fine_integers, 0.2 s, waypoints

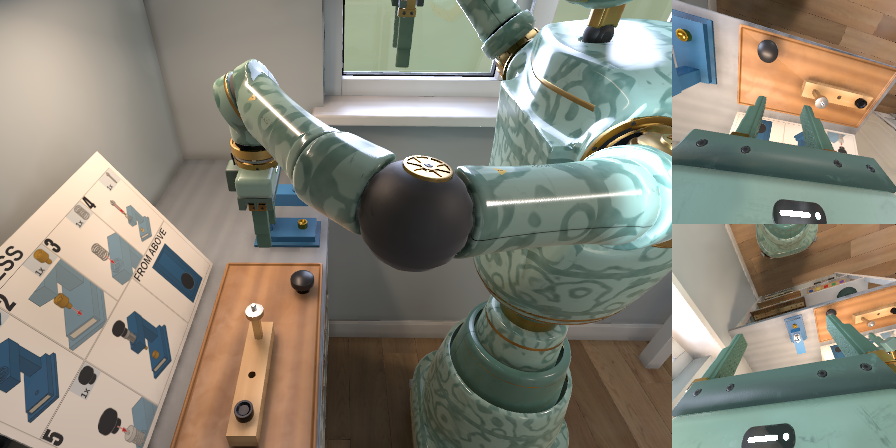R 341 -87 407, 0 0 -100, 0 100 0, 110. L 541 150 195, 0 0 -100, -8 100 0, 48. Base. Camera 397 641 589, 5 -79 -61, -100 -7 1
34070,-8672,40710,6,-31401,-10,11000,54107,14976,19489,-1265,31360,5,4834,0,0,0

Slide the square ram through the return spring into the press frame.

34068,-8688,40711,5,-31407,3,11000,54780,19712,17634,-1281,31378,69,4834,-1,7,4
